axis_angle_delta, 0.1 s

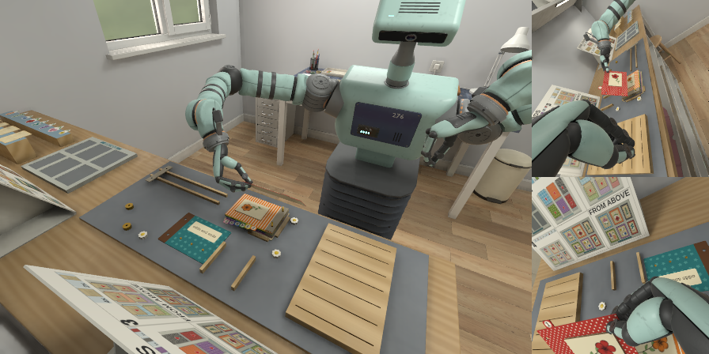R 567 -234 973, -17 92 -36, 73 -13 -67, 0, tips 13 35 104, 18 42 105, 6 43 104. L 384 126 1053, 0 0 -100, -54 84 0, 0, tips 12 -34 104, 18 -42 105, 4 -41 105. Base. Camera 979 37 1345, -72 -38 -58, -48 88 2

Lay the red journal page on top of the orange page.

right position: -0.1 -2.1 -0.5; rotation: -0.12 0.99 -0.11 9.0; thumb: 0.5 3.1 -1.9; index: -0.3 -2.4 -1.4; middle: -0.1 -1.1 -0.6
left position: 0.0 0.0 0.0; rotation: -1.00 0.07 -0.04 0.1; thumb: 0.1 -0.4 -0.1; index: 0.0 0.3 -0.1; middle: 0.0 0.1 0.0
base: 0.0 0.0 0.0
